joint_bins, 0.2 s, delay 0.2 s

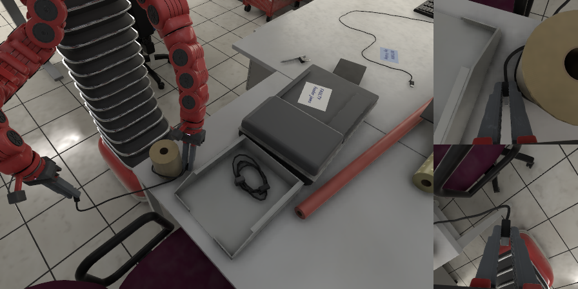R joints 19 7 30 22 73 -35 -155, 475 -414 61, 17 19 -97, -65 -72 -26, 14. L joints -62 32 31 -13 30 -11 89, 610 -104 28, 20 -35 -92, -91 -41 -4, 9. Torso joints 704. Camera 981 -352 730, -42 43 -80, 69 72 2

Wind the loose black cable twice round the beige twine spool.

129 127 128 129 129 128 132 0 128 128 128 128 128 128 128 0 128
